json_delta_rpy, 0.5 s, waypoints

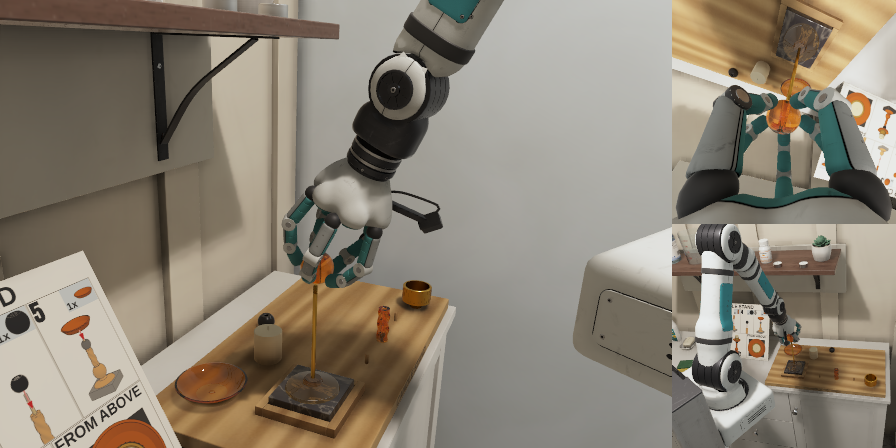R 520 182 232, 39 15 -91, 6 98 19, 37, tips 0 -26 146, 24 -8 146, 16 21 146, -16 22 146, -26 -9 146. Camera -20 587 502, 75 -59 -30, -61 -79 4

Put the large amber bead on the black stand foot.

{"arm": {"position": {"x": 1.2, "y": 1.6, "z": -8.0}, "rotation": {"roll": -0.1, "pitch": 0.1, "yaw": -0.7}, "grip": 0.14, "thumb": {"thumb_x": 0.0, "thumb_y": 11.9, "thumb_z": -5.5}, "index": {"index_x": -17.0, "index_y": 5.1, "index_z": -8.9}, "middle": {"middle_x": -11.4, "middle_y": -14.6, "middle_z": -8.7}, "ring": {"ring_x": 11.3, "ring_y": -16.8, "ring_z": -9.5}, "little": {"little_x": 17.0, "little_y": 6.8, "little_z": -8.8}}}
